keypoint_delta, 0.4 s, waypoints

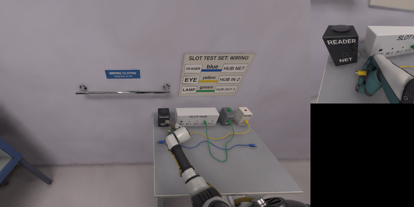R 106 710 567, -42 87 27, 53 0 85, 15, tips 17 26 106, 17 68 107, 6 44 74, -10 41 66, -21 39 60. Base. Camera 706, 0 62 78, 100 0 0

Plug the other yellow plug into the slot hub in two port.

R500503500502500503497501494t500505500i501495500m500500501r500499500l500500499 B500500500
